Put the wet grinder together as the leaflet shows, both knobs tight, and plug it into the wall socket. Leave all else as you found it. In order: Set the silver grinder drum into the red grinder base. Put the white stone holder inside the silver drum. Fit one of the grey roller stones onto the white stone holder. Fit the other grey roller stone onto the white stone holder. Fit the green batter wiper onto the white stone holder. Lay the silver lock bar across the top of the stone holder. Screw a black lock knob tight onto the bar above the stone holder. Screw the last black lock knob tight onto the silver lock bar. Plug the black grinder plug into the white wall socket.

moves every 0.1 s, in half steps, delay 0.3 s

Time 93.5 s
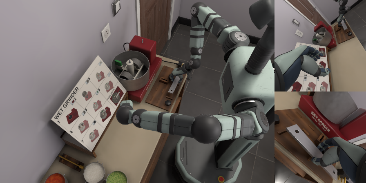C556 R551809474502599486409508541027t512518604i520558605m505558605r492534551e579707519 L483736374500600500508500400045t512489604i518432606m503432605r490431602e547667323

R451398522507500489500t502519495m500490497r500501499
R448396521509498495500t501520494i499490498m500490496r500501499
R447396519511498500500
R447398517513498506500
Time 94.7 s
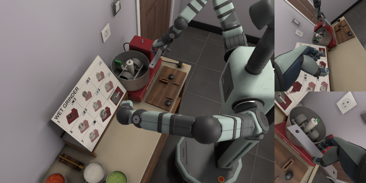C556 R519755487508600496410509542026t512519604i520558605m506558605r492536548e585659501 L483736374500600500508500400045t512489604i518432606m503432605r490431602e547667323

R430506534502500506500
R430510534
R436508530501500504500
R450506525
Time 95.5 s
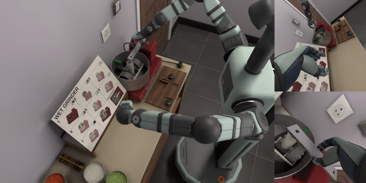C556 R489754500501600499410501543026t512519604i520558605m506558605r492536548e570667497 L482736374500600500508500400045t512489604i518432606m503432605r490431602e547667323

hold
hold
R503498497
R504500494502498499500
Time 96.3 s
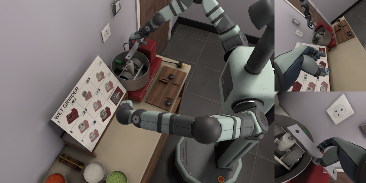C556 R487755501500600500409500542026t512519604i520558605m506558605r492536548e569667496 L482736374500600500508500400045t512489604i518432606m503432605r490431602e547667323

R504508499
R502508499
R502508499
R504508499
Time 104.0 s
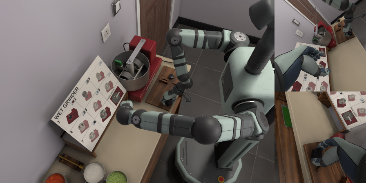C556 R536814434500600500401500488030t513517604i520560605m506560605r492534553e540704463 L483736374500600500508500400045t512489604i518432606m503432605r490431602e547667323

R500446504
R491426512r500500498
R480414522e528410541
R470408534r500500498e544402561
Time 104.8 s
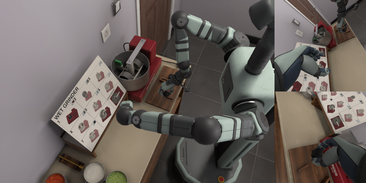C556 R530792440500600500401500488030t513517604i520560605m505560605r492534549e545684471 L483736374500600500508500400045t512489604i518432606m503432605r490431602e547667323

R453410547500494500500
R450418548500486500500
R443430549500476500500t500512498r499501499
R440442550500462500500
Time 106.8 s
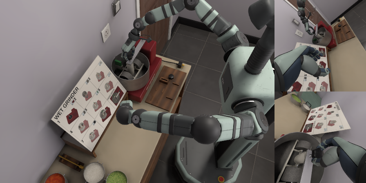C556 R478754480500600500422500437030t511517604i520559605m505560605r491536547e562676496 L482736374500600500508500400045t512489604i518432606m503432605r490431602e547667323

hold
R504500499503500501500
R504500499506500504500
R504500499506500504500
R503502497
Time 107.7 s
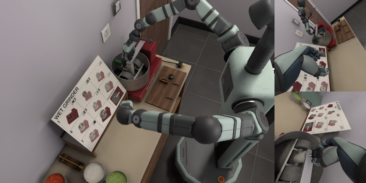C556 R478755480497600503422500437030t511517604i520559605m505560605r491536547e562675495 L483736374500600500508500400045t512489604i518432606m503432605r490431602e547667323

R504508499
R502508499
R502508499
R502508499
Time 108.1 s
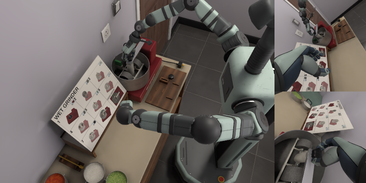C556 R478758479497600504422500437030t512517605i520559605m505560605r491536547e561676495 L483736374500600500508500400045t512489604i518432606m503432605r490431602e547667323

R504504499
Ri499494499
Rt502515496m500492497
Rt502517496i499492498
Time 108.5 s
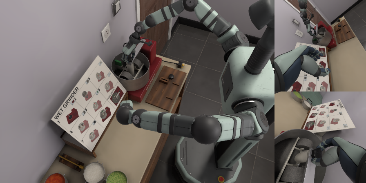C556 R478759480497600504422500437030t512516605i520559605m505560605r491536547e561677495 L483736374500600500508500400045t512489604i518432606m503432605r490431602e547667323

R502500499500506500500t502518496m500491497
R502500499499538503500e508494504
R502500499499574503500
R504500500499594503500
R504500500500598504500
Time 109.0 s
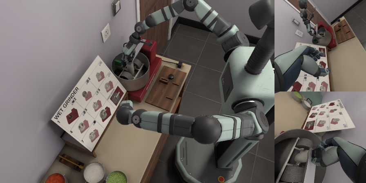C556 R478759480497600504421500438030t512517604i520559605m505560605r491536547e561677495 L483736374500600500508500400045t512489604i518432606m503432605r490431602e547667323

R504500500500596504500
R503500501500590504500
R503500501499558503500
R504500500499524503500
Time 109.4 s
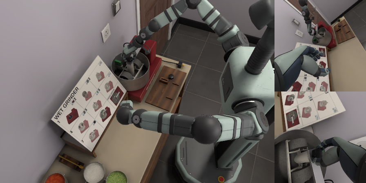C556 R478759479497600504400497493029t512517604i520559605m505560605r491536547e562672492 L483736374500600500508500400045t512489604i518432606m503432605r490431602e547667323

R504500500
Rt503511498i499494499m500492498
Rt502509498i499495499m500494498
R506500500t500503500i500498500m500498500
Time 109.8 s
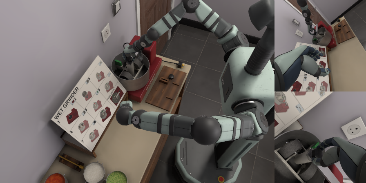C556 R478759479497600504407496536029t511518604i520559605m505560605r491536547e557671484 L482736374500600500508500400045t512489604i518432606m503432605r490431602e547667323

R508500499t499500500i500500499m499500500
R512500498t499499500i500500499
R518500496i499500500m500500499e500504506
R519500495t500498500
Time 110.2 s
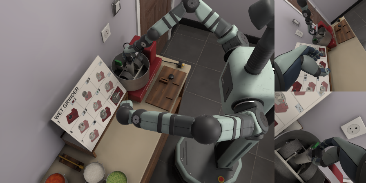C556 R478759479497600504407496536031t512517604i520560606m506561606r491536547e558670484 L483736374500600500508500400045t512489604i518432606m503432605r490431602e547667323

R522498496t500496500i499500500m500500499
R528500507t501493500i499502499m500501499r500499502
R535500519t501492500i499503499m500502499r501498505
R542500521r501498506
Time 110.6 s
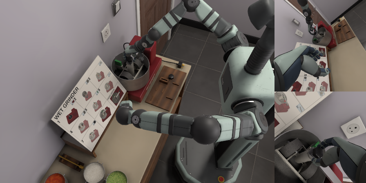C556 R479759479496600504407495536037t511516604i521566606m506567606r491536547e558670485 L482736374500600500508500400045t512489604i518432606m503432605r490431602e548667323

R542500510r500499505
R538500493i498490501r500500504
R529500474i499487501
R516500458i500486500
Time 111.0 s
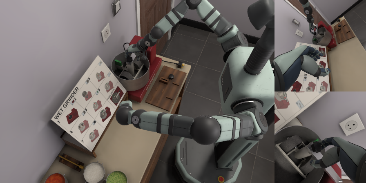C556 R484760482496600504407495536053t512509604i521579604m506571605r492534551e562669489 L482736374500600500508500400045t512489604i518432606m503432605r490431602e548667323

R501500446i501488500r500500501
R484502444i503494500
R471504451499496498500
R459504460i503503501m502505501
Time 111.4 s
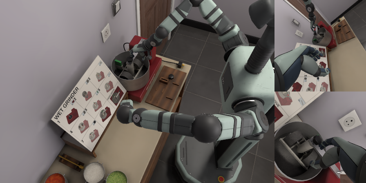C556 R491760481497600504407495538050t512508604i516570605m505571605r492534555e563667489 L483736375500600500508500400045t512489604i518432606m503432605r490431602e547667323

R450506476i502505500m503512502
R454508502i501506500m502520504
R466508529m503524504
R487506547m503517501
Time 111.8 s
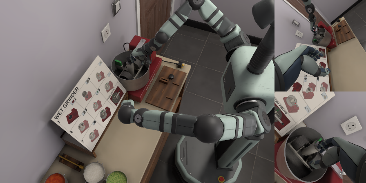C556 R489759472496600504407495537039t512508604i519564605m503555602r492534555e559667483 L484735374499600500508500400045t512489604i518432606m503432605r490431602e547667323

R506496551m501511500
R521492541m500502500
R531494531m498493500
R535498519m498491500
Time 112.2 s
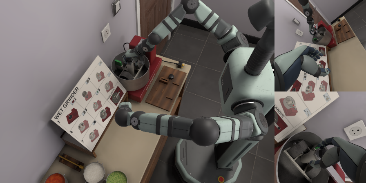C556 R480761474498600505407496536053t512508604i520570605m507577606r492534555e557670483 L481737373500600500508500400045t512489604i518432606m503432605r490431602e547667323

R537500508i498491501
R536500489i498489501m499496500
R531500474i499486501
R518500457i501486500e490502489
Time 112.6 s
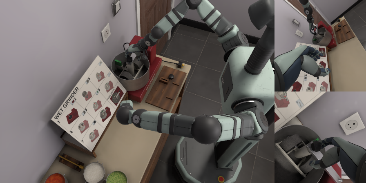C556 R485760482497600504407495536056t512507604i521579605m506574606r492534555e561669488 L482736374500600500508500400045t512489604i518432606m503432605r490431602e548667323

R504500447i501488500
R486502444i502494500
R472506453t500501500i502500500
R459506460i503503500m503504500
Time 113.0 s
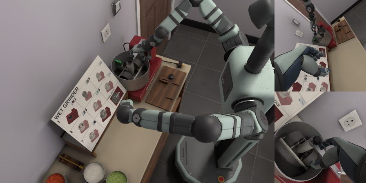C556 R491760481497600504407495537049t512507604i517569605m505571606r492534555e563667489 L483736375500600500508500400045t512489604i518432606m503432605r490431602e547667323

R451506471i503505500m505511501
R452508498i501506500m504520503
R462510525i500505500m504526504
R485510546i499504500m503522502
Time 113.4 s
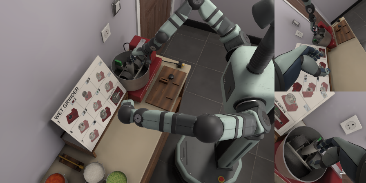C556 R489759473496600505408495538038t512508604i519563605m502555602r492534555e559668483 L484735375499600500508500400045t512489604i518432606m503432605r490431602e547667323

R506500551m502514500
R522492543m499499500
R531492531m497492500
R536498517i499496500m497490500
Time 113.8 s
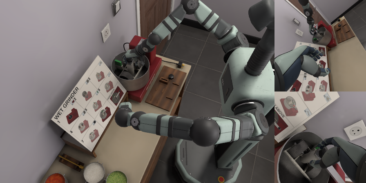C556 R480761474498600505407496536052t512508604i520570605m508576606r492534555e557670483 L481737373500600500508500400045t512489604i518432606m503432605r490431602e547667323

R534500507i498492501
R525500499i499489501
Ri500487501
Ri501488500
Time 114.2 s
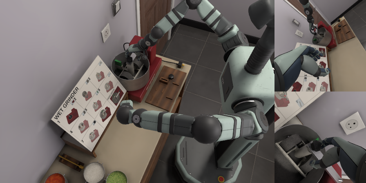C556 R485760482497600504407496536055t512508604i520579605m506574605r492534555e561669489 L483736374500600500508500400045t512489604i518432606m503432605r490431602e548667323

Ri501489500
hold
hold
Ri502496500
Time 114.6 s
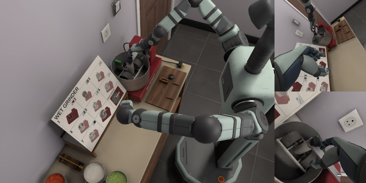C556 R488760483497600504407495536050t512508604i519571605m505571605r492534555e563668490 L483736374500600500508500400045t512489604i518432605m503432605r490431602e547667323

R504500488
R511500479i502497500
R516502469i502498500
R511504455i503499500
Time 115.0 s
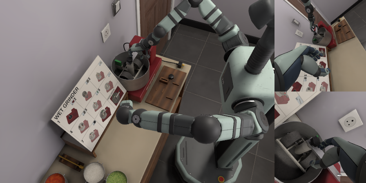C556 R488760484497600504407495537048t512508604i519567605m505571605r492534555e563668490 L483736374500600500508500400045t512489604i518432606m503432605r490431602e547667323

R501504444
R484504444i504504500
R470506453i503507500
R458508462i502508500m503505501
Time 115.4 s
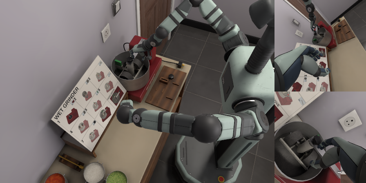C556 R491760481496600504407495537046t512508604i518564605m505571605r492534555e563667489 L483736375500600500508500400045t512489604i518432606m503432605r490431602e547667323

R453508477i500506500m504513502
R456510501i499503500m504521504
R468514524i498500500m503522503
R486508543m501518501
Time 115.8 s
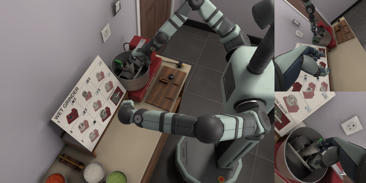C556 R488760472496600505407495537040t512508604i522568605m503554602r492534555e559668482 L484735374499600500508500400045t512489604i518432606m503432605r490431602e547667323

R507498549
R521492541m498497500
R530494529m498492500
R535500519m498492500
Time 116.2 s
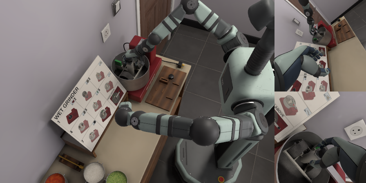C556 R480761474497600504407496536052t512508604i520571605m507577605r492534555e557670482 L481737373500600500508500400045t512489604i518432606m503432605r490431602e547667323

R537500508i498492500m499495500e516500522
R535500491i498489501m500498500
R531500474i499486501
R520500456i500486501
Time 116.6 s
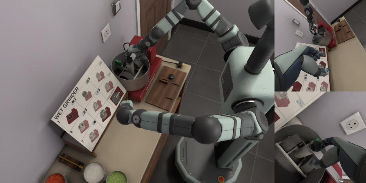C556 R484761482497600504407495536055t512508604i521579605m505573605r492534555e561669488 L482736374500600500508500400045t512489604i518432606m503432605r490431602e548667323

R505502445i502487500
R485504442
R473506450i503499500
R472506459i503503500
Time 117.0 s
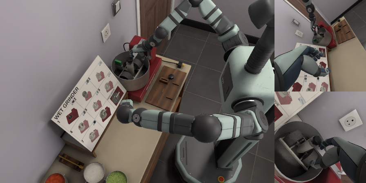C556 R490761481497600504407495537049t512508604i516570605m505571605r492534555e563668489 L483736375500600500508500400045t512489604i518432606m503432605r490431602e547667323

Ri502506500m505509501
Ri501507500m505517502
Ri500506500m503521503
Rm504523502
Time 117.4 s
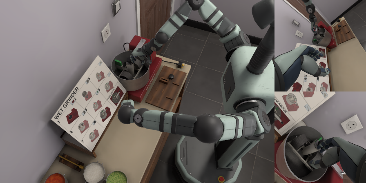C556 R489760473496600505408495538039t512508604i519563605m502557603r492534555e559668483 L484735374499600500508500400045t512489604i518432606m503432605r490431602e547668323

Rm502522502
Rm502520500
hold
R500500511m498512499
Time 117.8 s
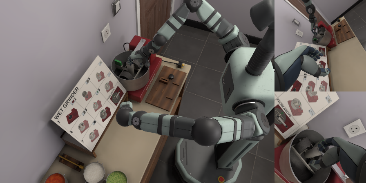C556 R487761469497600504407495535046t512508604i520570605m507564605r492534555e558668482 L482736373500600500508500400045t512489604i518432606m503432605r490431602e547668323

Rm496509499
Rm495507500
Rm494505500
R499496513500500500500m494504500
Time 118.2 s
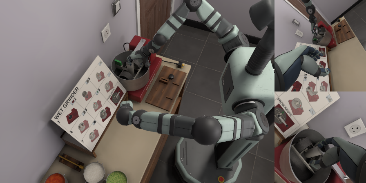C556 R487761470497600504406496534052t512508604i520570605m511576605r492534555e559668483 L483736373500600500508500400045t512489604i518432606m503432605r490431602e547667323

R502482512500488500500m494503500
R505466513500472500500m494503500
R503466514499452498500m493501500
R494474519499436498500m494499500
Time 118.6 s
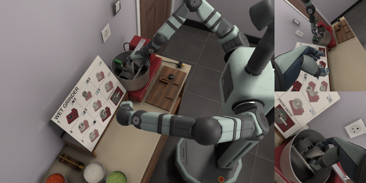C556 R487761470497600504406496533052t512508604i520570605m509575605r492534555e559668483 L483736373500600500508500400045t512489604i518432606m503432605r490431602e547667323

R484486521499426498500m496498500
R477496519499422498500m502495500
R475500520499420498500m504495499
R475500520499420498500
